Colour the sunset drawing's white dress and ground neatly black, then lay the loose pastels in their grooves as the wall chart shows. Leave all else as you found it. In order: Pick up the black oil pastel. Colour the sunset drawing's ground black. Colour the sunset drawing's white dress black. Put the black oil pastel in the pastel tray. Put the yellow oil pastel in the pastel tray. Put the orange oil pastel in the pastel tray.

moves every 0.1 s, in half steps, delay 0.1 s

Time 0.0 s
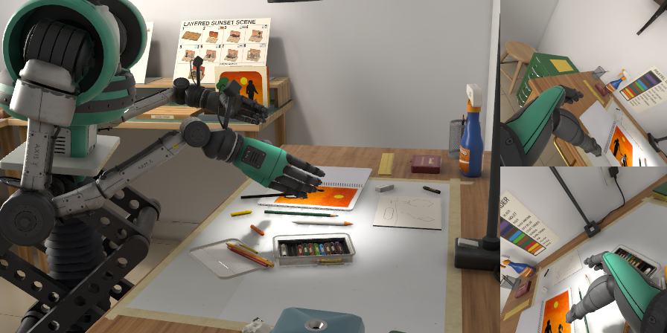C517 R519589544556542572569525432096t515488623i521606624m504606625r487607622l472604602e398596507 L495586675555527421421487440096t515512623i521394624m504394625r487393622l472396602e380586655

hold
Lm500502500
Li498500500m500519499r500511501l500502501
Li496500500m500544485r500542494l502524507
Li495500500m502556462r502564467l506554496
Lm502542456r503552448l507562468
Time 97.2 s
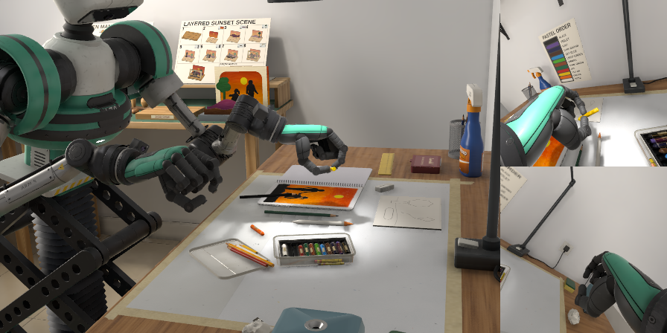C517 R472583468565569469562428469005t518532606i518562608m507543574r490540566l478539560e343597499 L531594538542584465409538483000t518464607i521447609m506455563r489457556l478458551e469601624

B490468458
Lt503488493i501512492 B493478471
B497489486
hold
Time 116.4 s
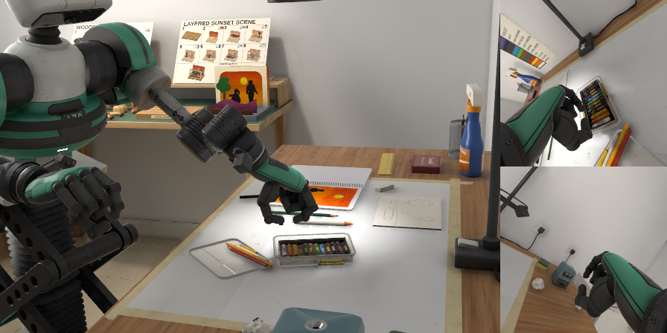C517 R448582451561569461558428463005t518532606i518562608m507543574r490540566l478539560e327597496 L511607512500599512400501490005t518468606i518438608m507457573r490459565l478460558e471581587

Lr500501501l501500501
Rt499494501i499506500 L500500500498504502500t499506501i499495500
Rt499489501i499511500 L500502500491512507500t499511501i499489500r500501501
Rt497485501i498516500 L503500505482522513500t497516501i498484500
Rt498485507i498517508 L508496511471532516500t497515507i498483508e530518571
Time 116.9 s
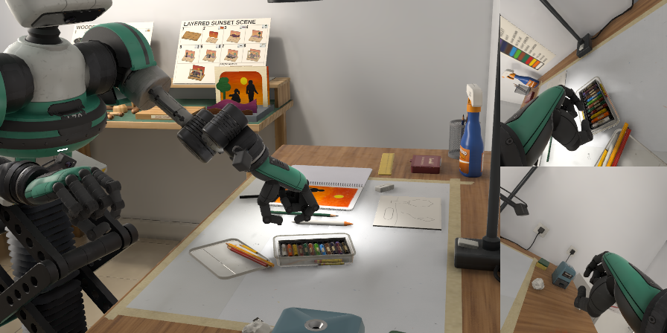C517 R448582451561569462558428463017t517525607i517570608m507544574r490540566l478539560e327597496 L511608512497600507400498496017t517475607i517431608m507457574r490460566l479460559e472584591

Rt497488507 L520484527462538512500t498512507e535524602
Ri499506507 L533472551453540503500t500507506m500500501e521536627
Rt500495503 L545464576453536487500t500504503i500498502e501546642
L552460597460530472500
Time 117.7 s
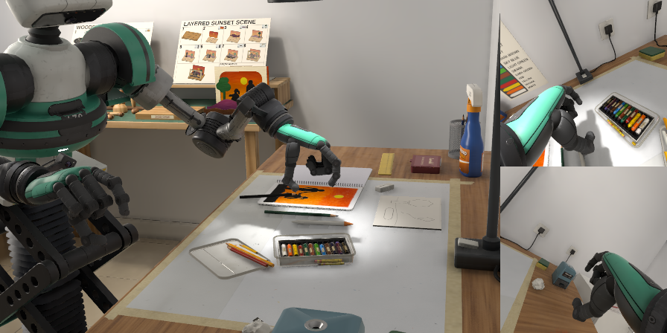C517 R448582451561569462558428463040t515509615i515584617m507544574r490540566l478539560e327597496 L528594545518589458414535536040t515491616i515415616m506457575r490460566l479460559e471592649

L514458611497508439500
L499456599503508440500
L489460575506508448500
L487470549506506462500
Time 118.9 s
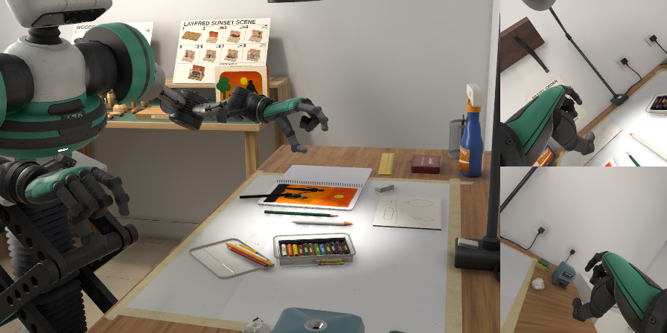C517 R448582451561569461558428463040t515509615i515584617m507544574r490540566l478539560e327597496 L530582569558569457445572542040t515491616i515415616m507457575r490460566l479460559e454583677

hold
hold
hold
hold
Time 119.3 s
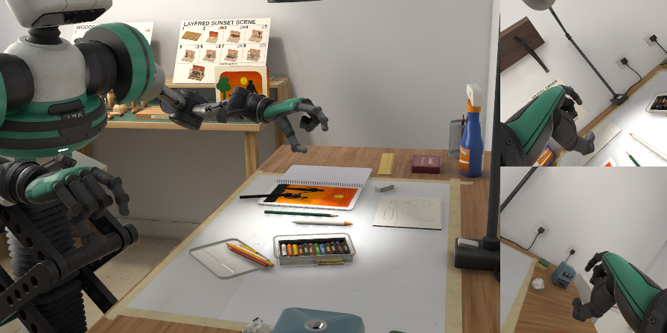C517 R448582451561569461558428463040t515509615i515584617m507544574r490540566l478539560e327597496 L530582569558569457445572542040t515491616i515415616m507457575r490460566l479460559e454583677

done
